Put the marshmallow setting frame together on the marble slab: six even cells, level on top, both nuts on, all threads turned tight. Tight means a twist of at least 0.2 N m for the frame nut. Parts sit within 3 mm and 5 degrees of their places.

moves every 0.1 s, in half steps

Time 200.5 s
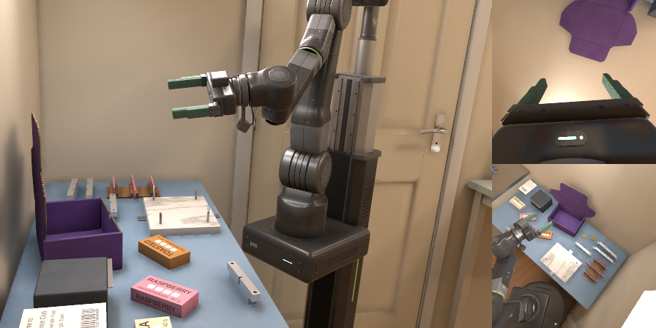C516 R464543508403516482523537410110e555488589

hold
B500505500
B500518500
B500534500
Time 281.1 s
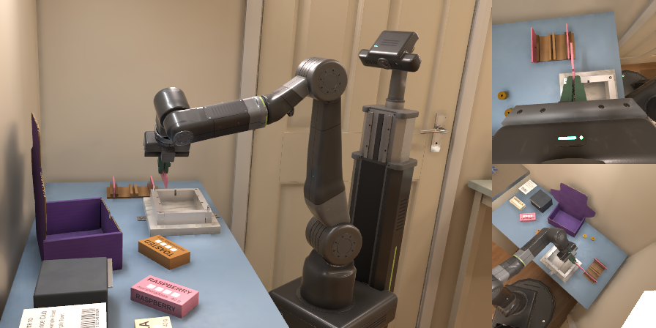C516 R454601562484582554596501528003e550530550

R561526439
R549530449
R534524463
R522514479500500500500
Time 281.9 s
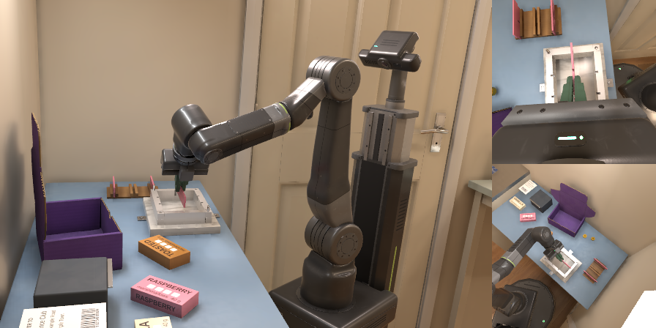C516 R465607550484582554596500528003e556529549

hold
hold
hold
R500500502
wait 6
R500502498
R500506498
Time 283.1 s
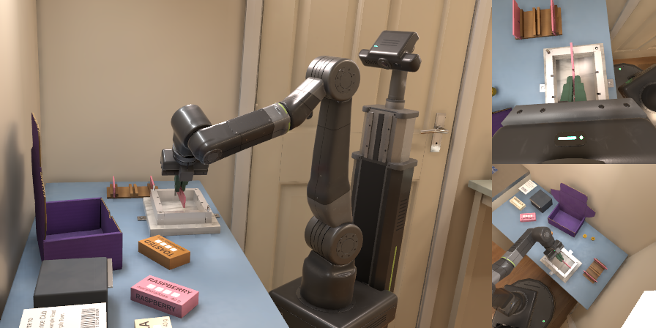C516 R465607550484582554596500528003e555529549

R502508498498500500500
R502510500
R502510500
R502510500
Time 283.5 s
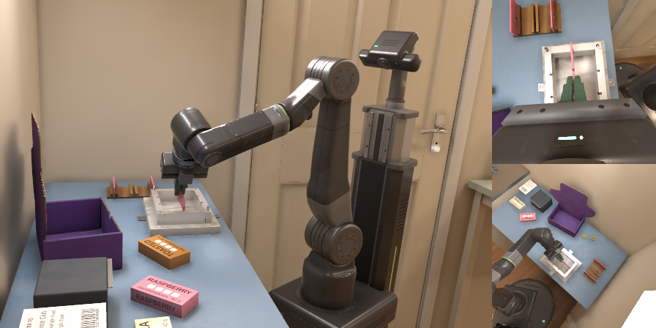C516 R465610550484583553596500528003e555530549

R502510500
R500510500
R500508500
R502508500
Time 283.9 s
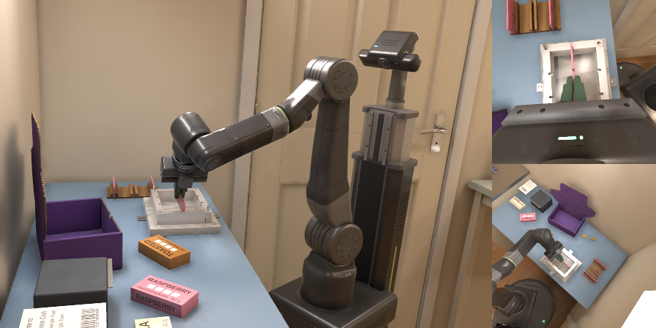C516 R465612550484583554596500528003e554530548

R502510500
R500510500
R500510500
R502510500
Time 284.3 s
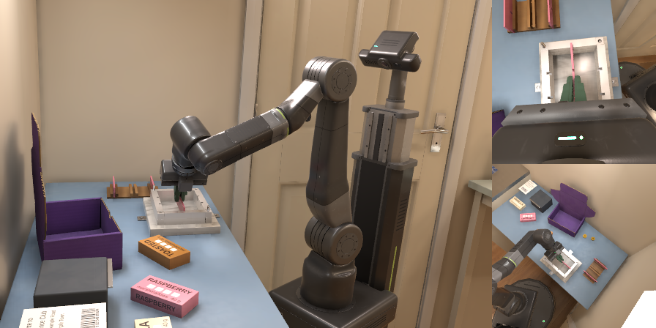C516 R465614550484583554596500528003e553530548

R502510500
R500510500
R500508500
hold
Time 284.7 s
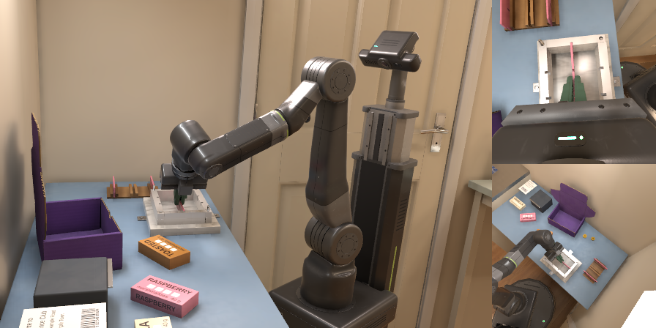C516 R465616550484583554596500528003e552530547

hold
R502502500500500500513
hold
hold
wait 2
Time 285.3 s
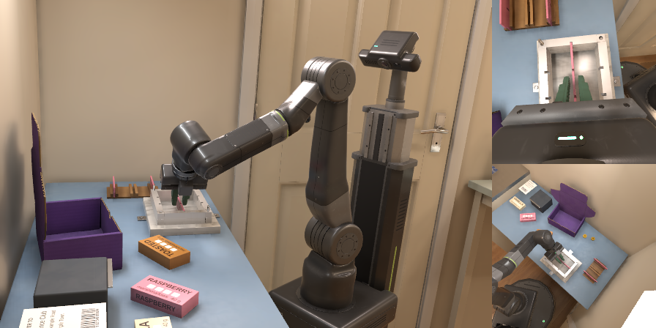C516 R465617550484583554596500528016e552530547

hold
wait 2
R502486500
R500472500500500500508
R499450504
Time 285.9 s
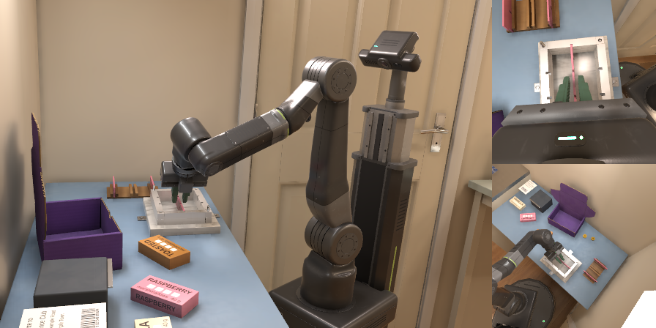C516 R465614550484583554596500528016e553530548

R494436511
R485438528
R474454546
R463476567
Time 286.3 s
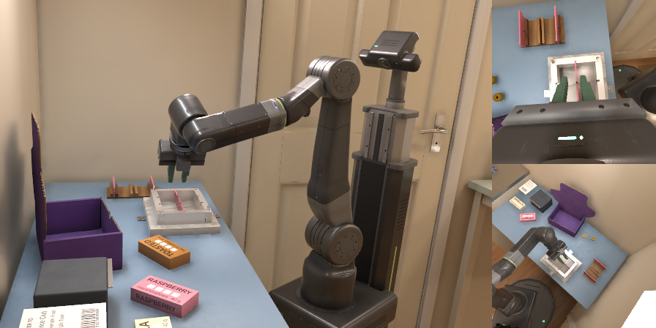C516 R462602556484583553596500528024e555529550

R454492582
R449498589500500500500
R449500591
R449502591
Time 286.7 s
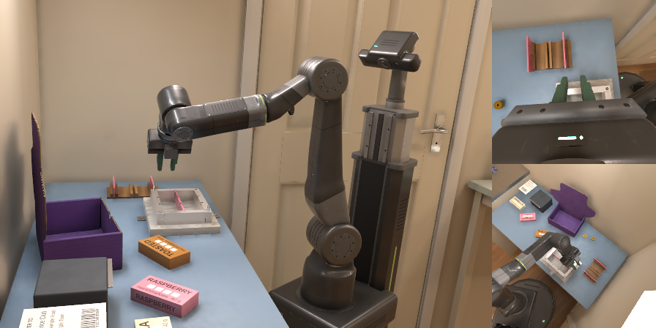C516 R452601572485583553596500528024e548530552

R449504589
R455508580
R461514567500500500500
R472512546
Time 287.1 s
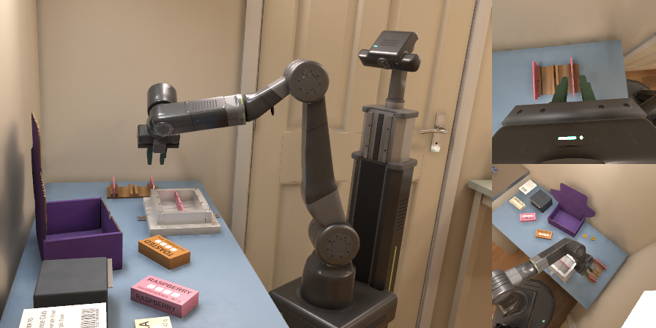C516 R441603592485584553596500528024e538533555

R485508528
R496502512
R499500504
hold
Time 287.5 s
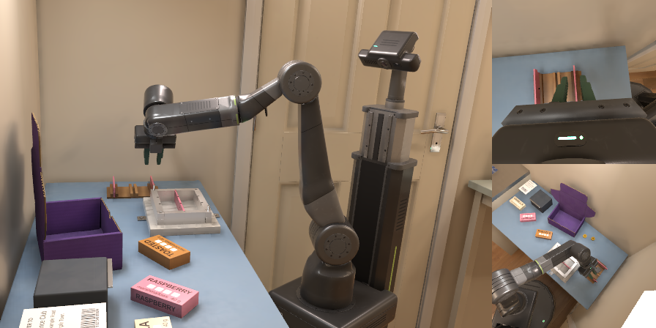C516 R439604596485584553596500528024e536534556

hold
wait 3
R505498497
hold
R502498498
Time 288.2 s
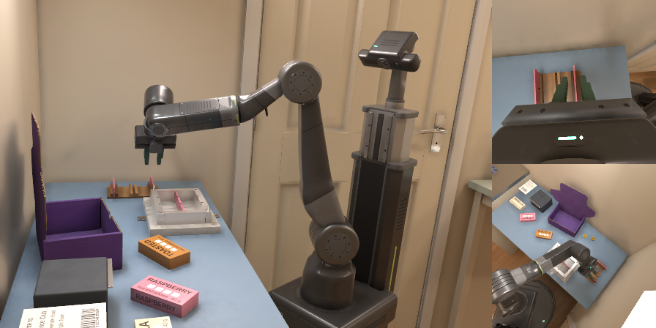C516 R439604596485583553596500528024e536533556

hold
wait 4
R501512506
R498528512
R495542517
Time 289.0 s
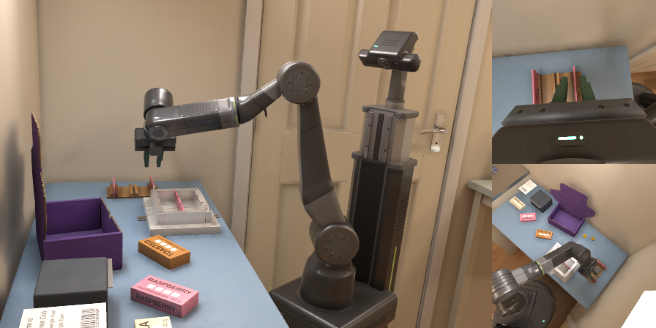C516 R438607598485583553596500528024e535534556

R497550518
R497550516
R498542512
R501528506
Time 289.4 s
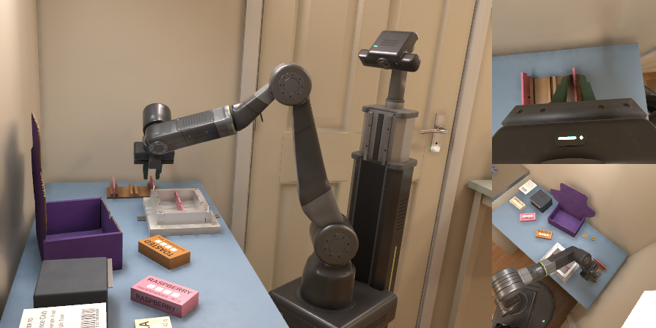C516 R437618601485583553596500528024e530536557

R502516502
R502506500
hold
hold
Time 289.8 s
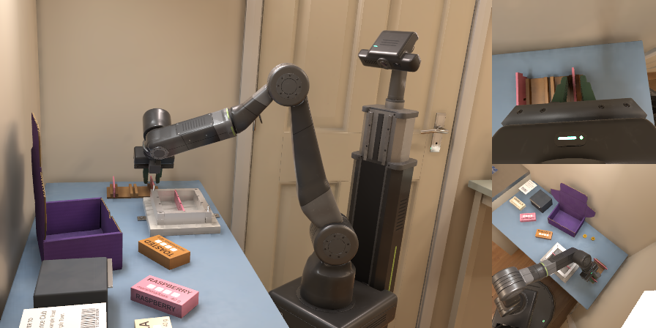C516 R437620602485583553596500528024e529536557

R502498498500498500476
hold
hold
hold
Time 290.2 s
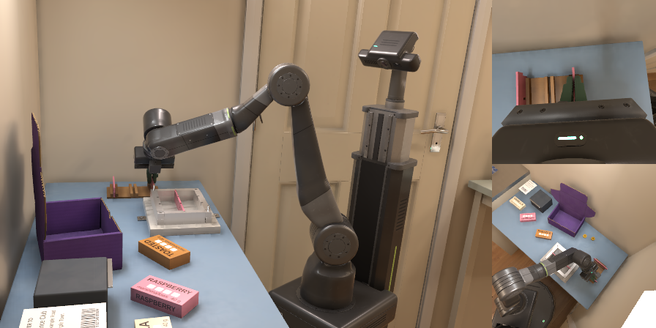C516 R437620602484583553596500529003e530536557

hold
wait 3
R502488500
R502472498
R503450496
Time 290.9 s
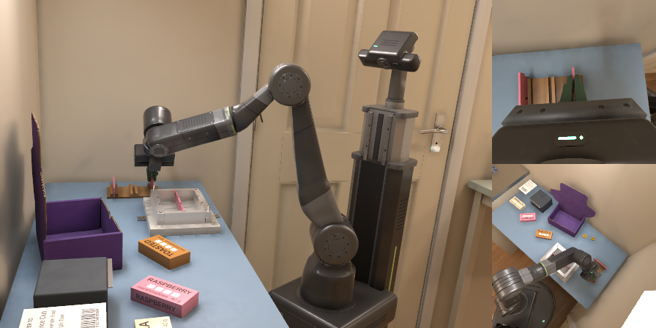C516 R437617602484583553596500529003e531535557

R505436495500496500500
R512438488500488500500
R520452477500478500500
R526472462500468500500
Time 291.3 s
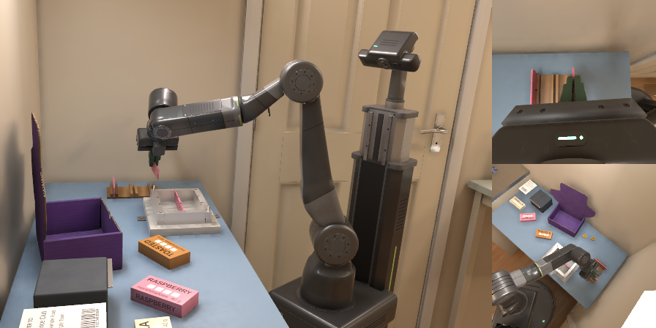C516 R439605599479583551593500537003e539533557

R532488451500460500500
R535496445500454500500
R534498443500452500500
R532498438498452500500
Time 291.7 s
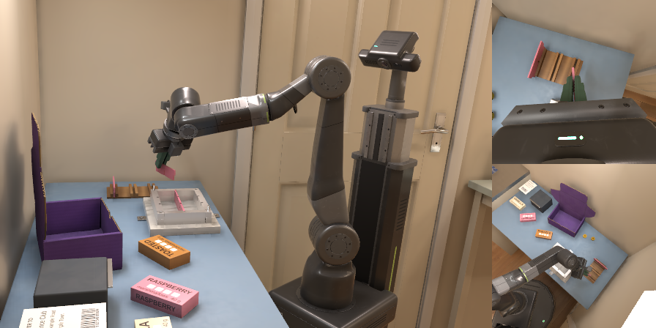C516 R446604587464583542575500566003e555529556

R531500436498452500500
R529500434500450500500
R527498432500450500500
R525498431498452500500
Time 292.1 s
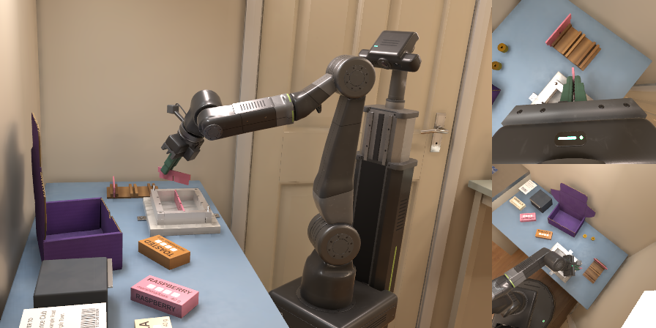C516 R452604573451583526546500589003e569528557

R523500431498452500500
R522500429498450500500
R520500428500450500500
R518502428500452500500
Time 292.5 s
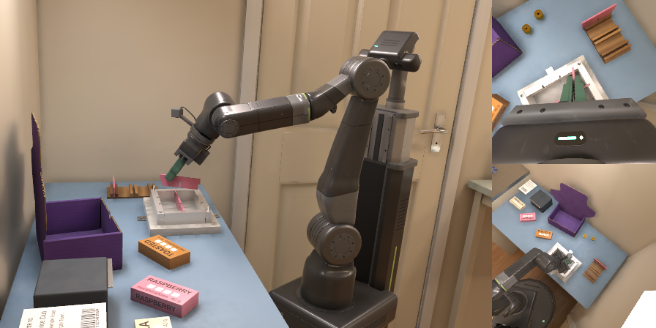C516 R457604557445583506510500599003e577528559

R516506428498452500500
R513510435498458500500
R509514447500464498500
R506514462500474498500
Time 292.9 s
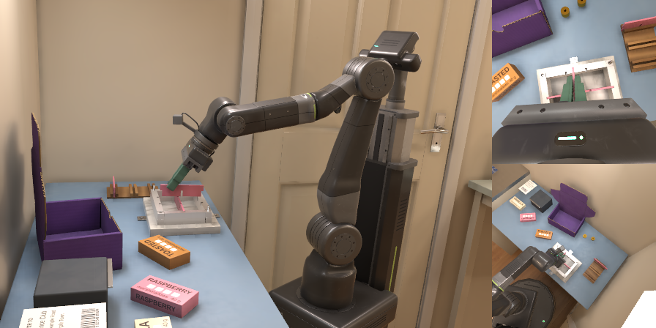C516 R460606543446583488478500598003e579529560

R504510478498486500500
R502504490498494500500
R501502496500498500500
hold
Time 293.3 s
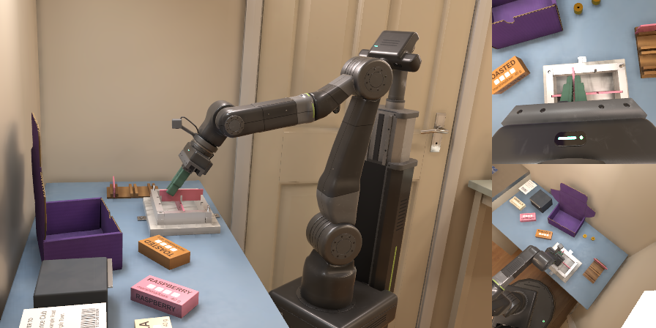C516 R460607540447583484472501596003e578529560

hold
hold
hold
hold
R500500502
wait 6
R500502498
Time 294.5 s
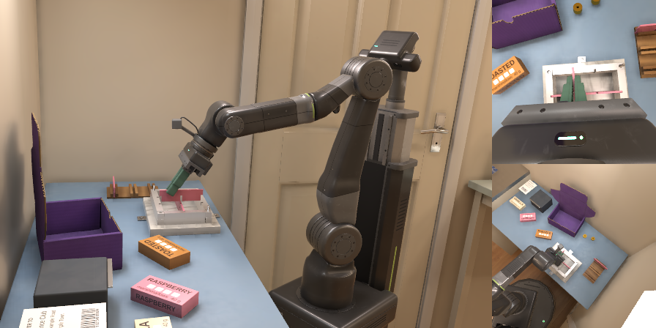C516 R460608540447583484472500596003e578529560

R500506498
R500510498
R500510500
R500510500
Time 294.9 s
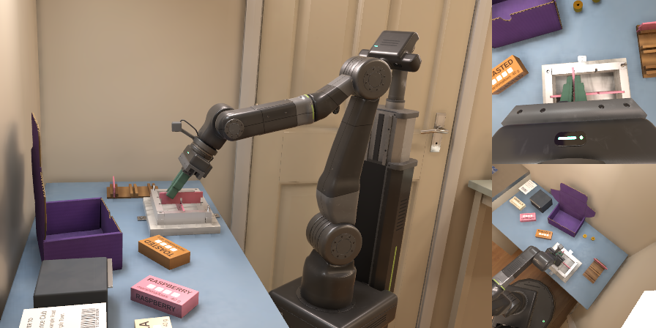C516 R460609540447583484472500596003e577528560

R500510500
R500510498
R500510498
R500510500
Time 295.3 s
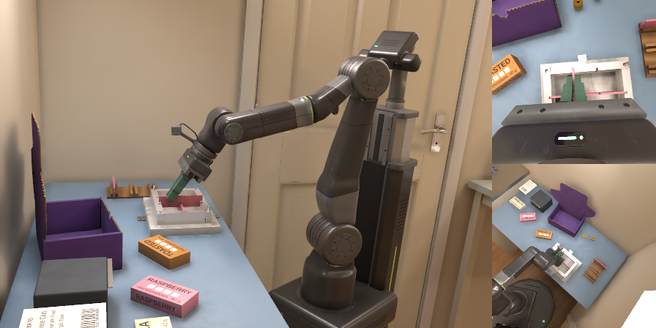C516 R460612540447583484472500596003e576528559

R502510500
R502510500
R502510500
R500514500
